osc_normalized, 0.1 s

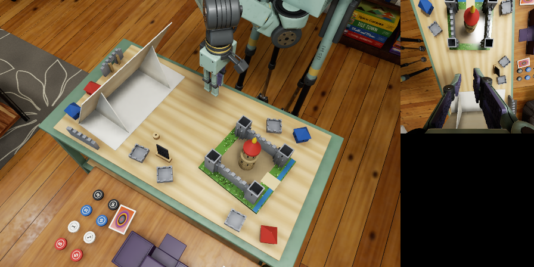R 675 1 318, 0 0 -100, 100 -5 0, 25. Base. Camera 1115 286 985, -38 -29 -88, -61 79 0

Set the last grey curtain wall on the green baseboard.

[0.000, 0.000, 0.000, 0.000, 0.000, 0.000, 0.58, 0.028, -0.083, 0.000]
